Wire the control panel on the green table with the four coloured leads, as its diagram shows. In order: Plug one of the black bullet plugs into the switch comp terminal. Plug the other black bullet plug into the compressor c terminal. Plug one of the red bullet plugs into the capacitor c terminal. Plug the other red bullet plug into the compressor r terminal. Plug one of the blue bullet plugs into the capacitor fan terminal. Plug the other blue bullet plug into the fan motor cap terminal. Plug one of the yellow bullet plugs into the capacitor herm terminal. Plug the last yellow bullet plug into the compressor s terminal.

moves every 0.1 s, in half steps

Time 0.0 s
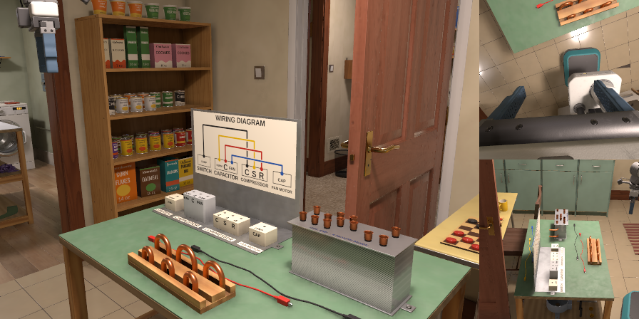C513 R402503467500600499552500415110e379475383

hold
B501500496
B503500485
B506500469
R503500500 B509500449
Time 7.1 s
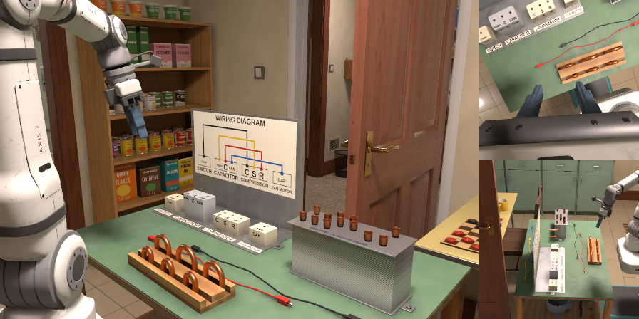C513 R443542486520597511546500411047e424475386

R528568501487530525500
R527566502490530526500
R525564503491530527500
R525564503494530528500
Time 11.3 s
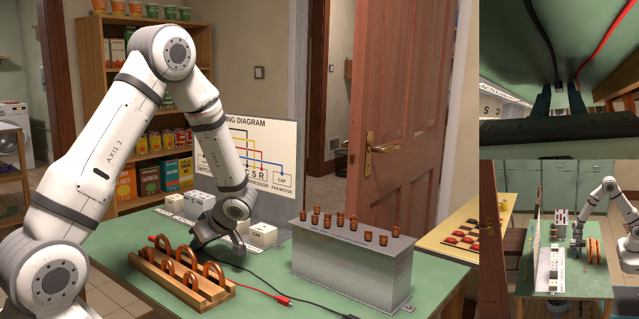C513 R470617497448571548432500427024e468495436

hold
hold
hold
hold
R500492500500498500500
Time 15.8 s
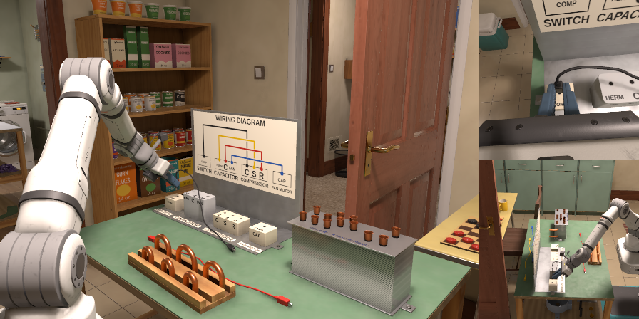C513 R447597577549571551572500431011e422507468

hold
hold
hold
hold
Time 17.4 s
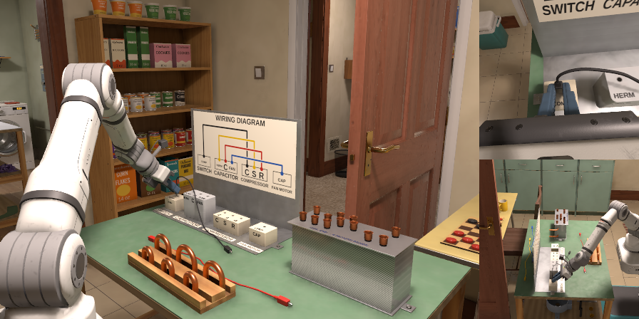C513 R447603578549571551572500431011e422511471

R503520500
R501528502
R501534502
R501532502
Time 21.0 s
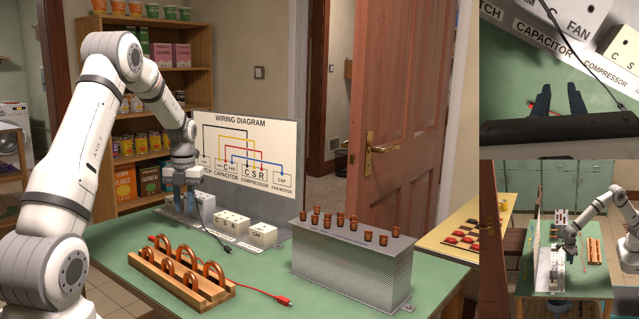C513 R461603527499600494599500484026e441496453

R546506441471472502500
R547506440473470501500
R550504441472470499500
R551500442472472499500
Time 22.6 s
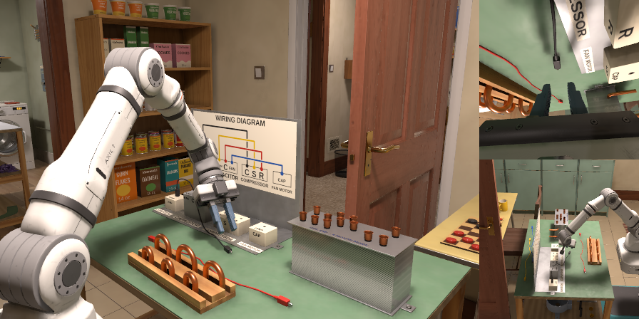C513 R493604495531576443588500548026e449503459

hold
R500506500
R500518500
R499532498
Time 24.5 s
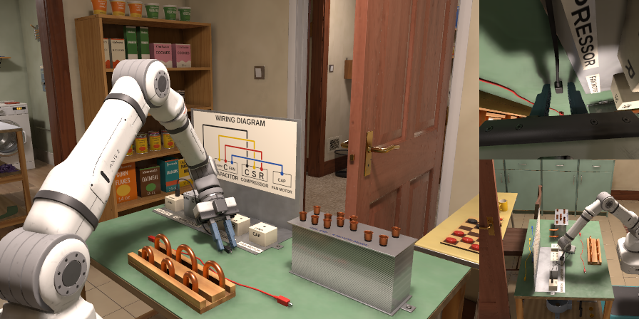C513 R492617495531576443588500548026e451509464

hold
hold
hold
hold
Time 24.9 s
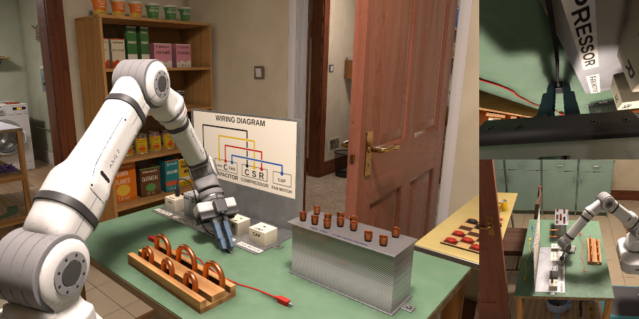C513 R492617495531576443588500548012e451509464

hold
R499490498
R498476501503502500500
R495462507508508504500
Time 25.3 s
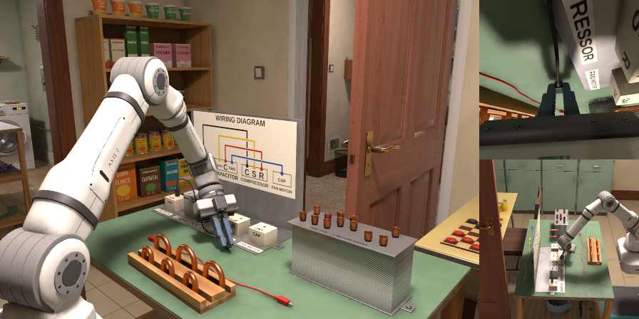C513 R492614495530577444588500547011e451507463

R491456517515516506500
R487454525520522510500
R483456531526526510500
R485460532529528511500
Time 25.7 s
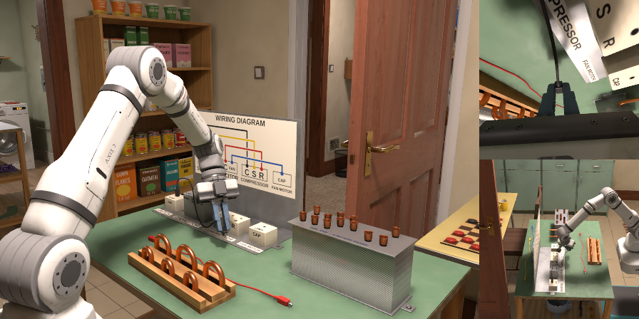C513 R489605501517587453594500533011e451502458

R486462537530528509500
R487460538529528508500
R488456540528528506500
R489454541529528505500
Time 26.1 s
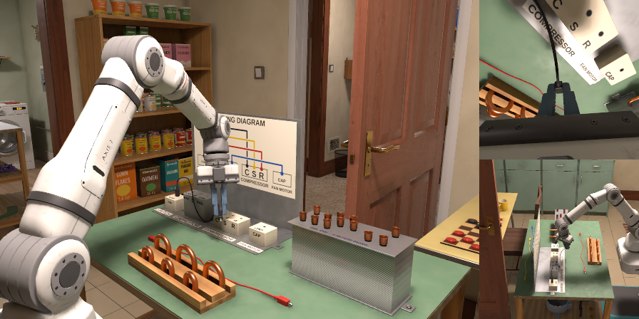C513 R487597508504595469599500514011e451498452

R491454543530528502500
R493452543531528501500
R495450545531528501500
R497448545530528499500
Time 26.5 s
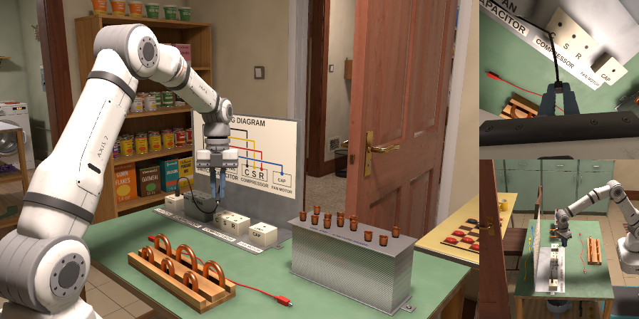C513 R485587517499599489600500494011e450493446

R499448547530528497500
R500450546529528495500
R500448546531526494500
R503446546531526494500
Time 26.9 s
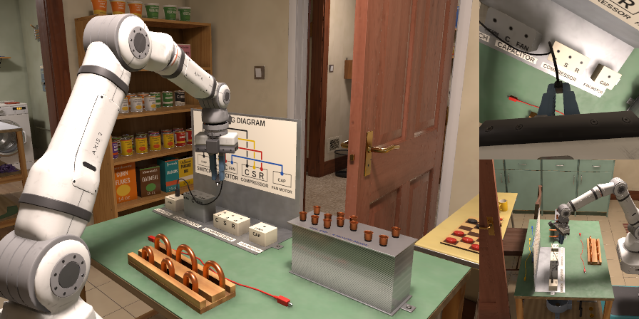C513 R485577527503599510597500475011e447490441

R506442546531526491500
R509438547530526489500
R509434547529526488500
R513432546530526487500
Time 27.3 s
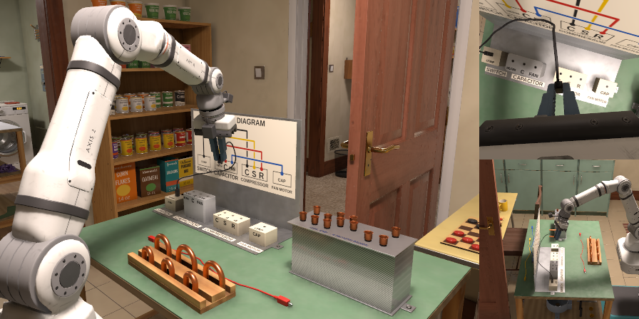C513 R487564536513595528591500458011e444487437

R515432544530524484500
R518438542529524482500
R515446539529524482500
R513468533528524481500
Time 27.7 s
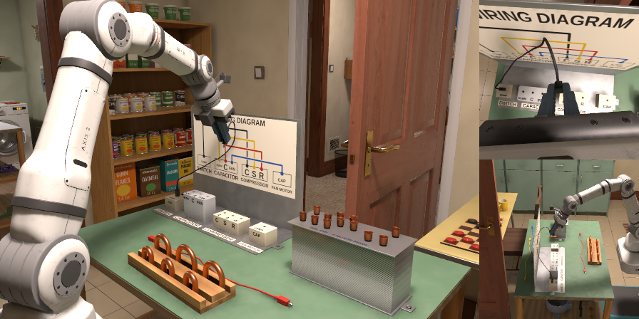C513 R490553544530585543582500443011e441485434

R510492525527524479500
R503528513525522480500
R497568500521518481500
R493598488516514485500
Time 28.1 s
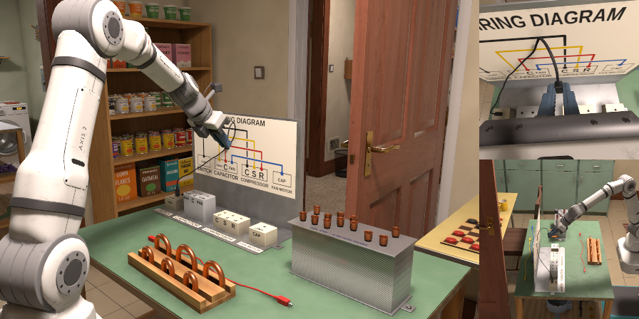C513 R491561546548572550573499432011e438484434

R490612480511510491500
R490612475506506495500
R492610471505502496500
R495602471
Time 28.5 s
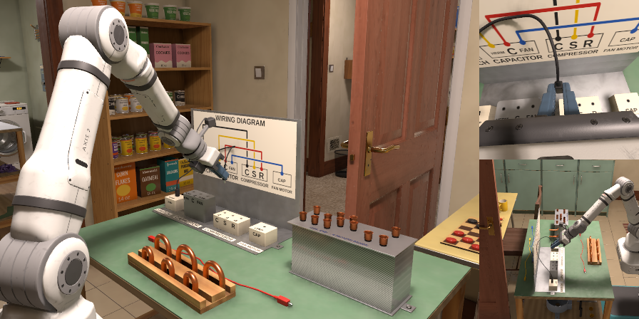C513 R489583541552568552571500430011e438486439

R497588474503498498500
R500566480505498496500
R500546487505498496500
R499526496
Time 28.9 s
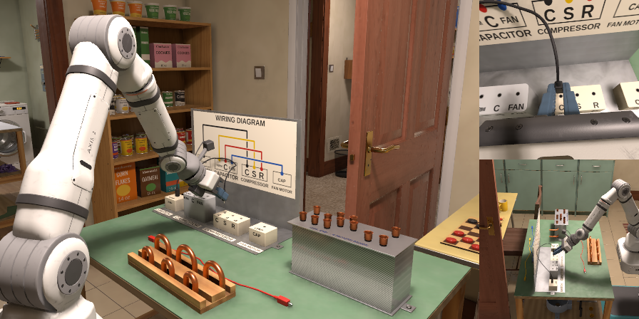C513 R489596538553565555572500430011e440489444

R500510500502500499500
hold
R500498500
hold
R500502500
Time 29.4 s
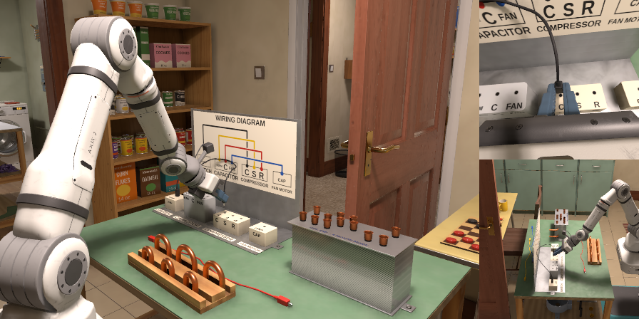C513 R489596538553565555572500430011e440490445

R501512502
R503522500
R503526500
R500522500
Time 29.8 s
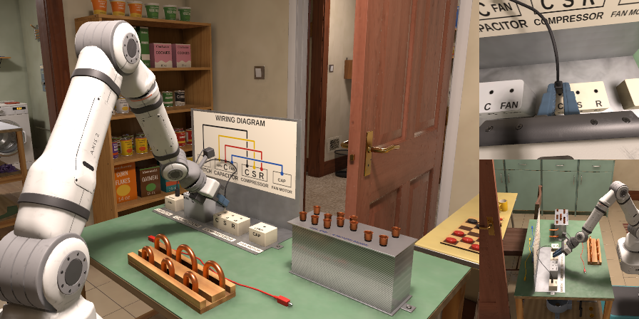C513 R489601538553565555572500430011e441492447

R500518500
R500514500
R503518500
R501522502
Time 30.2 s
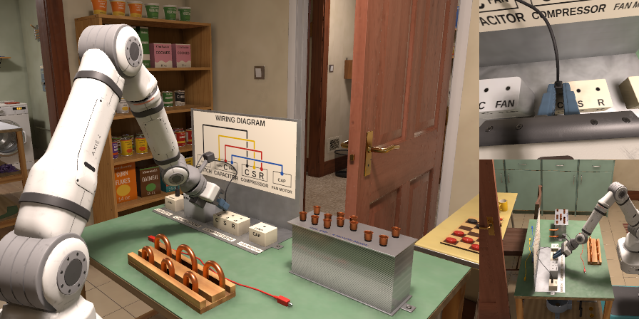C513 R489603538553564556572501431011e442493449

R501528502
R504534502
R504534502
R504524502
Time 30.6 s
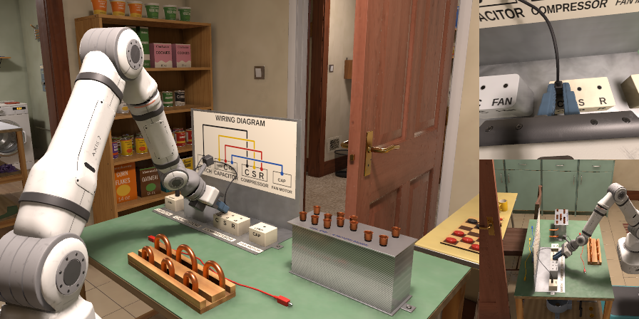C513 R489605538554563556572500431011e442494451

R503514500
R502502499
R502498499
R502494499
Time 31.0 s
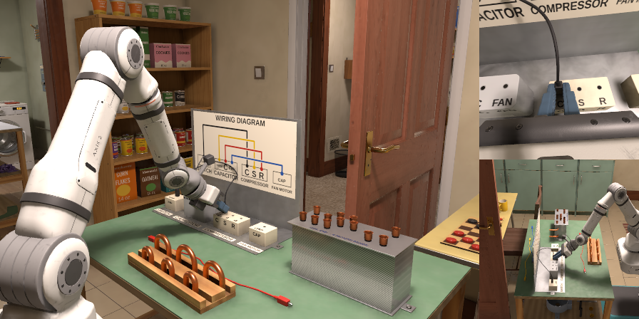C513 R489605538553564555572500431011e442494450

hold
hold
R500494497502500499515
hold
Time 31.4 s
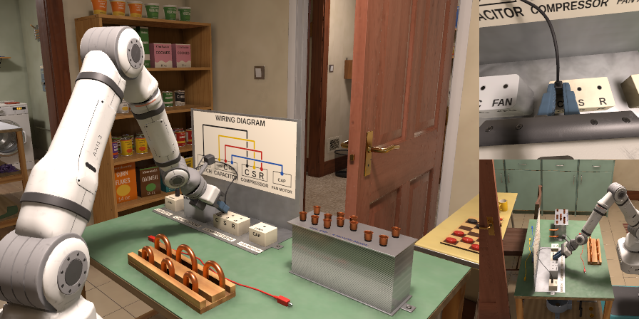C513 R489604538553564555572501431016e442494450

hold
hold
R497500500
R491492492
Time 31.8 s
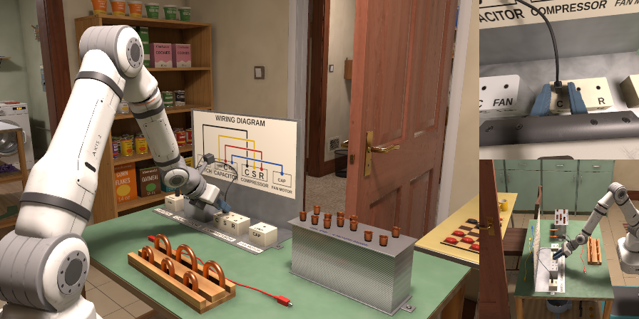C513 R489604538553564555572500431026e442494450

R480482480
R463474463497504502500
R449474451495512504500
R447492452492522509500
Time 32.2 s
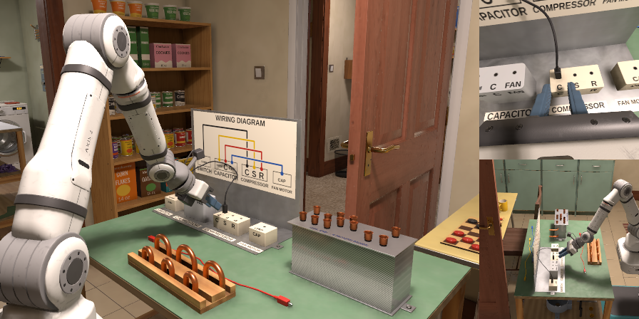C513 R481599530555566551568500427026e437489444

R454514460490530513500
R463530468488534517500
R464532470486536518500
R468526469488536520500
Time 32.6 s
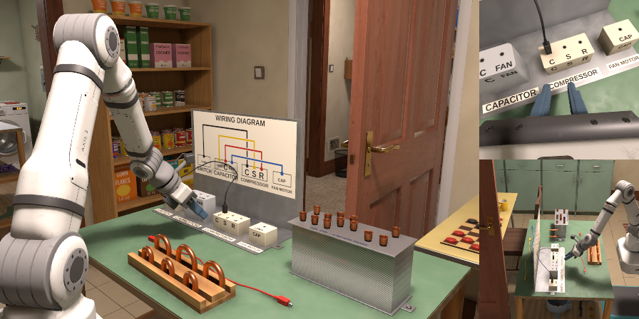C513 R473604523556576532549500413026e433489444

R470520468489534521500
R470516468490534523500
R470514468491534525500
R471510472493532526500
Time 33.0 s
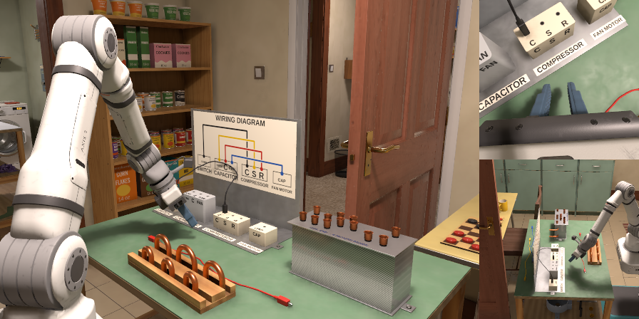C513 R467608517549586514528500404026e431489445

R470506475494532525500
R468502479495532527500
R468502482497532528500
R469502486498530530500
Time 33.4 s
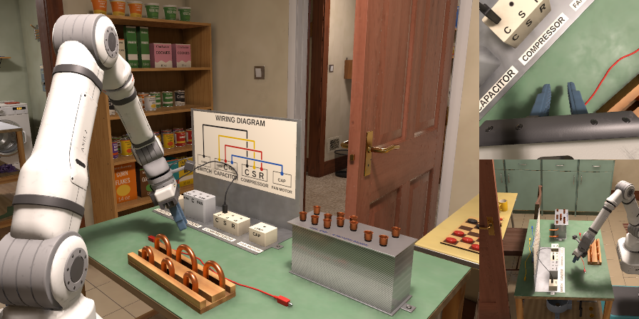C513 R461608512534594502506500400026e432489445

R467500487499530528500
R467500490502530529500
R470500491502530529500
R472500494503528530500
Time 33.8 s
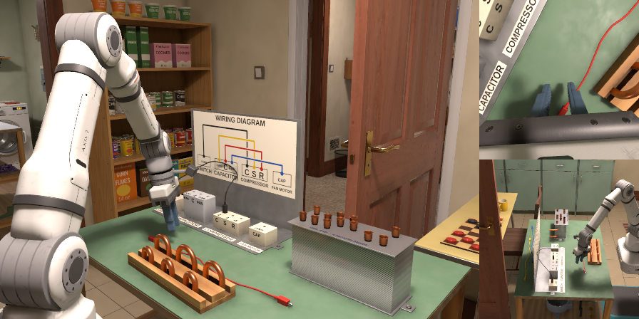C513 R455608511514599498485500401026e434488444

R469498496505528529500
R469496496508528529500
R470494498509528528500
R473492501509528528500
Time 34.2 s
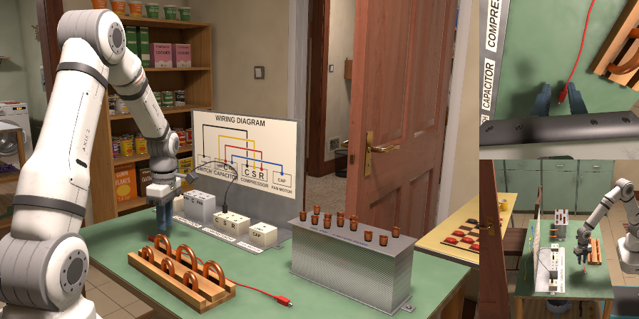C513 R449608510494600503466500406026e436487441

R472488504511530527500
R472486507513530526500
R472484507514530525500
R473486508514528525500
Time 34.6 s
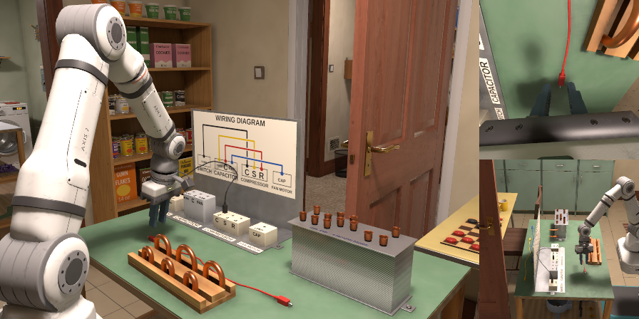C513 R443605511478597514447500415026e437486438

R478488507516528523500
R485496507513526520500
R491502505511522514500
R494504502507516509500
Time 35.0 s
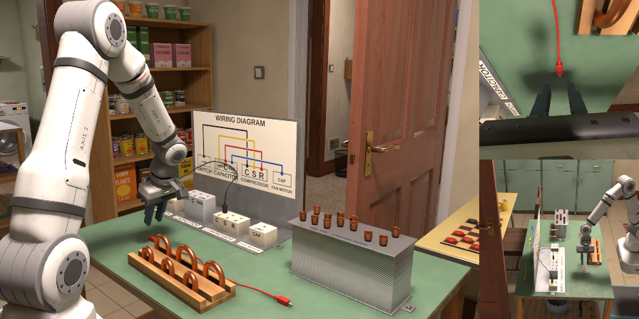C513 R440604513470592526434500425026e438485435

R497504500507510505500
hold
hold
hold
R500508500
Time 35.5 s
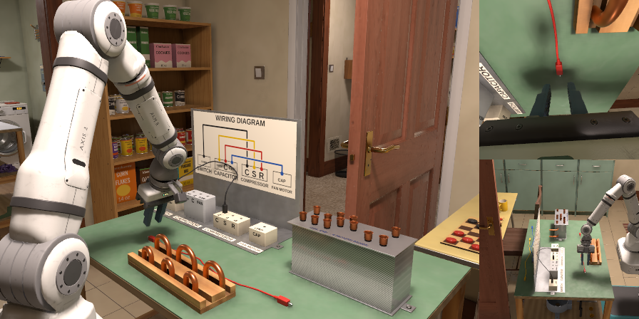C513 R440605513470591529432501427026e438484434

R497518500
R497536500
R497546500500498500500
R499548498
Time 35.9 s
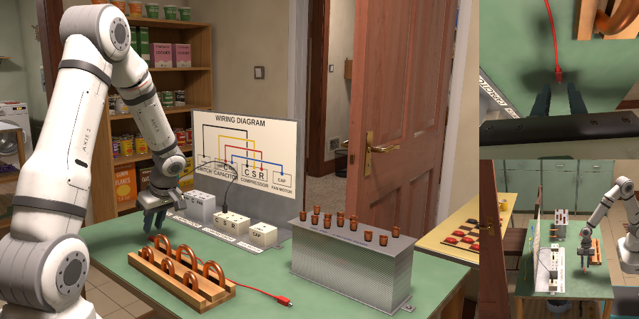C513 R439611513469591529432500427026e439486439

R500540500
R500528500
R500518500
R500508500
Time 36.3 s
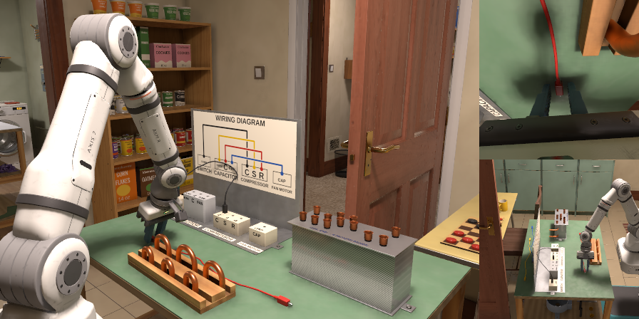C513 R439617513469591529432500426026e441489443

hold
hold
R500502500500500500474
hold
hold
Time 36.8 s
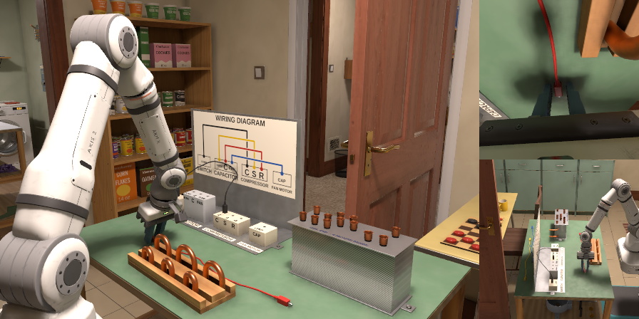C513 R439617512469591529432500426018e441489443

hold
hold
hold
R501498502
R501486502499498498500
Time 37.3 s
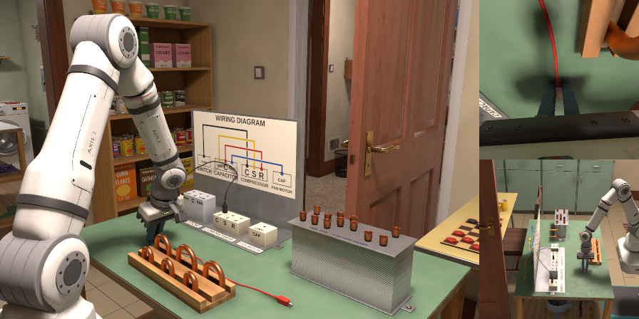C513 R439617512469591529432500426011e441489443

R501470502499496498500
R507458502495488494500
R512458503490478487500
R518466504486470483500
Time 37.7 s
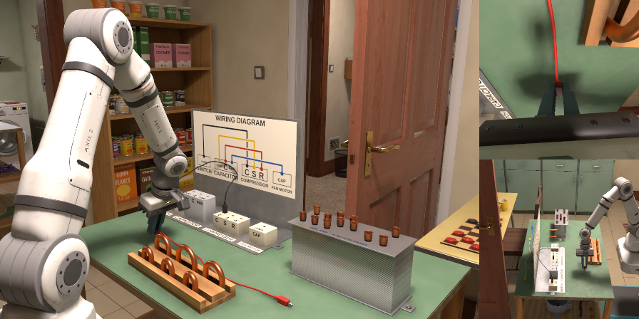C513 R441611513471593523438501421011e439487440

R519476505485468481500
R521484507486468478500
R522490508487470477500
R520494510489470476500
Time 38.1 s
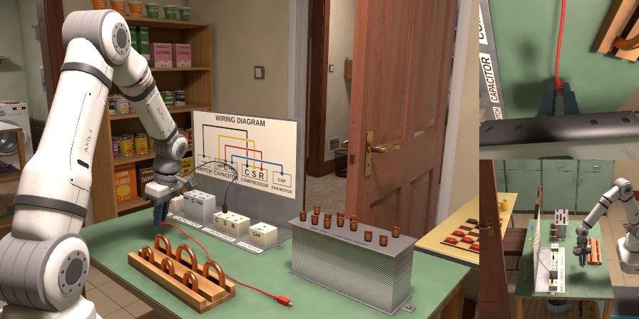C513 R445607514481598509457500410011e438488442

R521498511489470473500
R521500514491470472500
R522500516492472471500
R521498517493472472500
